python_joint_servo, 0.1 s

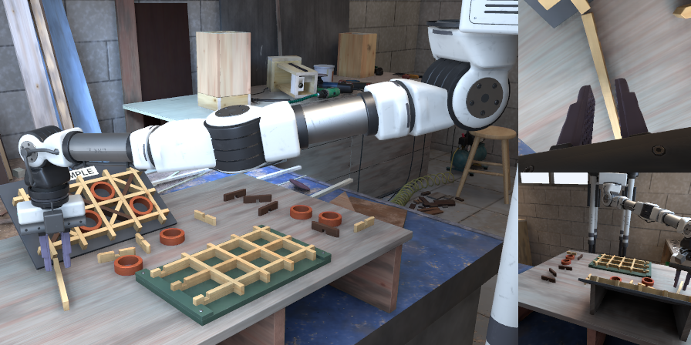R joints -44 79 87 38 99 83 41, 871 298 42, 1 0 -100, -56 -83 -1, 22. Torso joints 658. Base. Camera 91 888 515, 48 -82 -31, -86 -51 1
arm.servo_j([-0.774, 1.380, 1.510, 0.655, 1.734, 1.446, 0.715])
arm.gripper.move(0.022)
torso.move(0.658)
base.move(0.000, 0.000, 0.000)

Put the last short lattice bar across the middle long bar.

arm.servo_j([-0.771, 1.376, 1.512, 0.650, 1.735, 1.442, 0.717])
